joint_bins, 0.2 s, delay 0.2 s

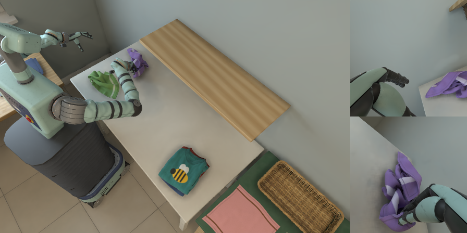R joints 52 32 -51 96 46 -87 59, 560 -84 80, 16 -21 -96, 90 44 5, 0, tips 12 34 106, 16 44 106, 3 42 107. L joints 18 55 -11 128 55 -61 68, 490 217 207, 33 -43 -84, -93 2 -37, 81, tips 13 10 103, 18 -87 105, 4 -90 105. Torso joints 254. Base. Camera -136 -909 1276, 42 30 -86, 59 -81 0

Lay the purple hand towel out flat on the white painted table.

127 141 147 141 158 128 133 0 128 128 128 128 128 128 128 128 128 128 128 128 128 128 128 128 255 128 128 128 128 128 128 128 128 128 128 128 128 128
